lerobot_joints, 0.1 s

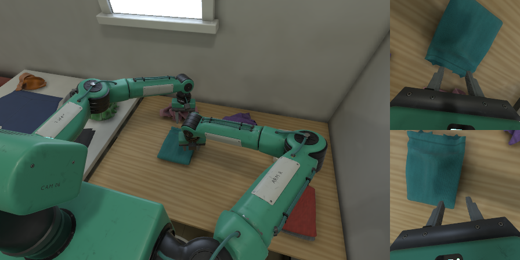R joints 84 31 -102 108 73 -68 62, 547 -59 97, 15 14 -98, 33 -94 -9, 49. L joints 88 4 -110 51 109 -84 -118, 693 29 100, -22 4 -97, -29 95 11, 49. Torso joints 626. Base. Camera 50 -264 871, 60 22 -77, 28 -96 -5
{"right_j1.pos": 84.2, "right_j2.pos": 30.8, "right_j3.pos": -101.9, "right_j4.pos": 108.1, "right_j5.pos": 72.7, "right_j6.pos": -67.9, "right_j7.pos": 62.2, "right_grip.pos": 44, "left_j1.pos": 88.4, "left_j2.pos": 4.2, "left_j3.pos": -109.9, "left_j4.pos": 51.2, "left_j5.pos": 108.9, "left_j6.pos": -84.0, "left_j7.pos": -118.1, "left_grip.pos": 44, "t1.pos": 626.1, "forward.pos": 0.0, "left.pos": 0.0, "turn_left.pos": 0.0}

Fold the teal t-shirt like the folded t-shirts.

{"right_j1.pos": 83.2, "right_j2.pos": 30.3, "right_j3.pos": -101.8, "right_j4.pos": 108.8, "right_j5.pos": 70.4, "right_j6.pos": -68.2, "right_j7.pos": 68.4, "right_grip.pos": 44, "left_j1.pos": 87.7, "left_j2.pos": 2.1, "left_j3.pos": -110.1, "left_j4.pos": 50.2, "left_j5.pos": 107.6, "left_j6.pos": -84.6, "left_j7.pos": -121.5, "left_grip.pos": 44, "t1.pos": 626.0, "forward.pos": 0.0, "left.pos": 0.0, "turn_left.pos": 0.0}
